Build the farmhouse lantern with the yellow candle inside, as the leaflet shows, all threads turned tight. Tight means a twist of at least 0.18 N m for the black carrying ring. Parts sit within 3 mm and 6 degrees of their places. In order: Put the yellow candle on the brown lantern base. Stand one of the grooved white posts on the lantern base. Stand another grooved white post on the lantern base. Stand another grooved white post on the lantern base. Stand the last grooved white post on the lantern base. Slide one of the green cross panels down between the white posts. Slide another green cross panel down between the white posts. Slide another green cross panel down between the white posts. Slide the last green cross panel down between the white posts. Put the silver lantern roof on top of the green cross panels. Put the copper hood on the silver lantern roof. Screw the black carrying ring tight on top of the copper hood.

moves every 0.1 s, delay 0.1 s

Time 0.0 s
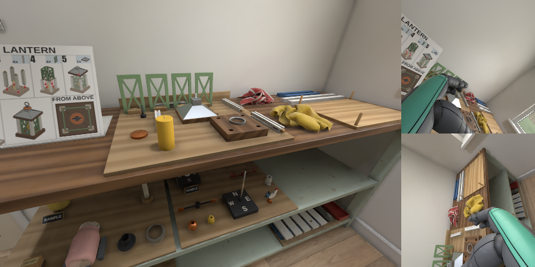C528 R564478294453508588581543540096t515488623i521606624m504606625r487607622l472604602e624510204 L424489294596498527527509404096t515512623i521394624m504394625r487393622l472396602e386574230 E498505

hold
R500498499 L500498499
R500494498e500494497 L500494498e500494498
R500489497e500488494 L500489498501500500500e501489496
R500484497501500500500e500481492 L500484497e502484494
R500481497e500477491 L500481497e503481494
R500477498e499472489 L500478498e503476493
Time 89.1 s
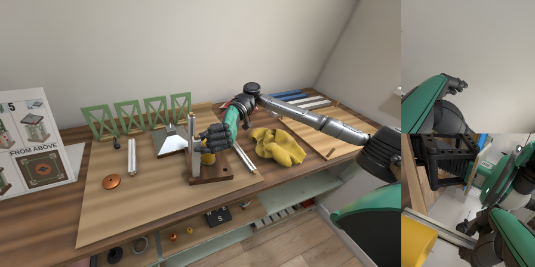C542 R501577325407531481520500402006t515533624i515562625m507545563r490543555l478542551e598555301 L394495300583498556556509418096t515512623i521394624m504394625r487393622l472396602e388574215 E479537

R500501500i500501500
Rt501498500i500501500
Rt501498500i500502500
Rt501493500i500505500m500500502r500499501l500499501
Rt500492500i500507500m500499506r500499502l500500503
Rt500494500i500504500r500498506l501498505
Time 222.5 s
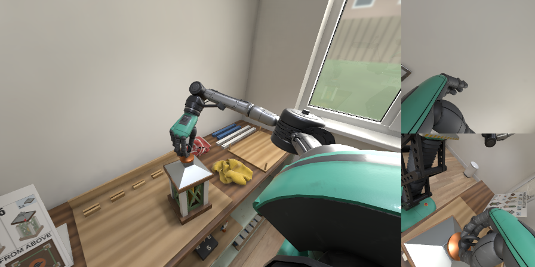C530 R488587368499600500441499419014t514531624i524560625m507561625r490541565l479539558e562547336 L368501259555498584583509446096t515512623i521394624m504394625r487393622l472396602e398578177 E456530

R500499499500547501500t503516495i498492497m499491496r500500497
R500499500500548501500t503518494i498491497m499490496l500500498
R500499500500548500500t503519494r500500497l500500498
R500499500500547500500l500500498
R500499500500547500500r500500497l500501498
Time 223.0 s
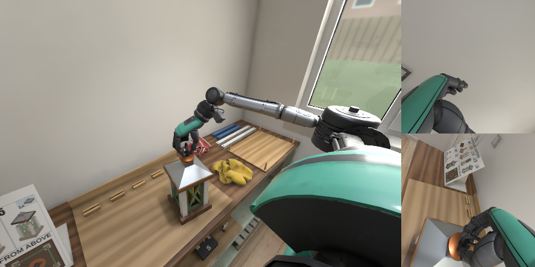C530 R488587368500600500401500489013t515531624i524559625m506560625r490541561l479540554e581541327 L368501259555498584583510446096t515512623i521394624m504394625r487393622l472396602e398578177 E456530

R500499500500548501500
R500499500500548501500
R500499500500547500500r500501498l500501498
R500499501500548500500
R499499501500548500500
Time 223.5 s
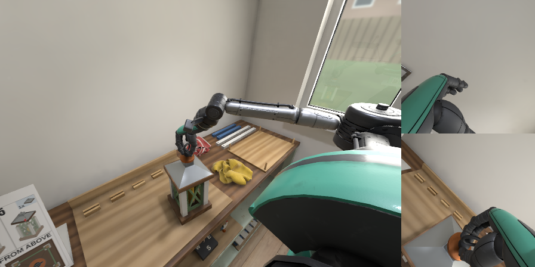C530 R488587368500600500424500565013t515532624i524559625m506560625r490541558l479541552e587539323 L368501259555498584583510446096t515512623i521394624m504394625r487393622l472396602e398578177 E456530

R500499501500548500500r499501499
R500499500500548499500e468512522
R501499500500548499500
R500499500500548499500
R500499500500547499500
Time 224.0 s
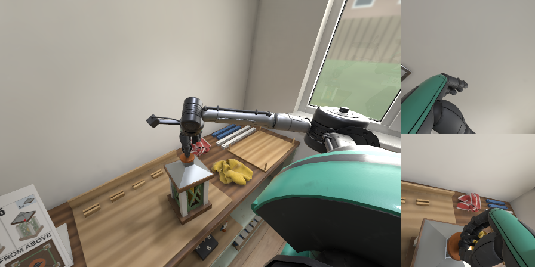C530 R488587368499600500497500600013t515532624i524560625m506560625r490542556l478542551e574544331 L368501259555498584583510446096t515512623i521394624m504394625r487393622l472396602e398578177 E456530

R500499500500538499500
R501499500499527499500
R501499499499515499500e484499505
hold
hold
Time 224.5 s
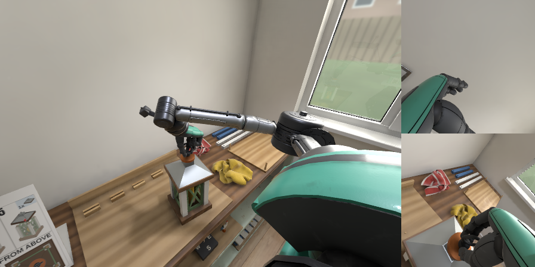C530 R488587368500600500552500585013t515532624i524559625m506560625r490542556l478542551e560548337 L368501259555498584583509446096t515512623i521394624m504394625r487393622l472396602e398578177 E456530

hold
hold
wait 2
R500498499
hold
hold
